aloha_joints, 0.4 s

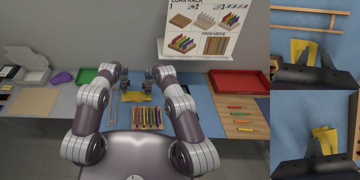R joints -16 80 1 64 2 37 -76, 534 -53 827, -5 0 -100, -100 0 5, 3. L joints -7 68 25 49 0 41 -84, 544 132 839, -6 0 -100, 100 -1 -6, 40. Torso joints 816. Base. Head 5 57. Camera 14 6 1678, 54 4 -84, 8 -100 0
[-0.115, 1.179, 0.443, 0.862, 0.008, 0.709, -1.468, 0.43, -0.273, 1.404, 0.016, 1.120, 0.028, 0.645, -1.323, 0.03, 0.816, 0.000, 0.000, 0.000, 0.080, 0.998]

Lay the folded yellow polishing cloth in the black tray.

[-0.120, 1.253, 0.413, 0.815, 0.007, 0.750, -1.462, 0.43, -0.273, 1.403, 0.016, 1.120, 0.028, 0.645, -1.324, 0.01, 0.816, 0.000, 0.000, 0.000, 0.081, 0.998]
